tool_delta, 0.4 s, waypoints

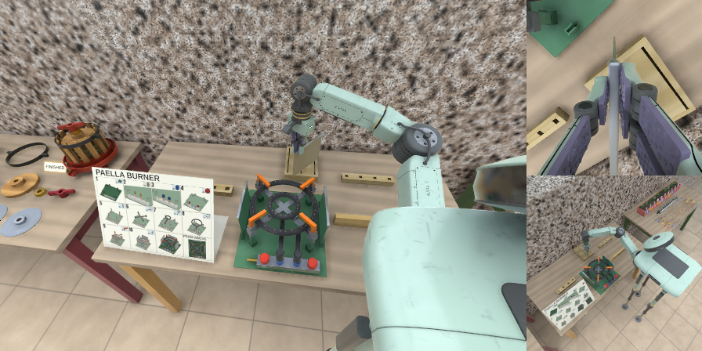R 120 586 706, 2 100 0, -68 1 74, 10. Base. Camera 785, -2 72 70, 100 3 0

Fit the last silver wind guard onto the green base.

R566516499499501552490
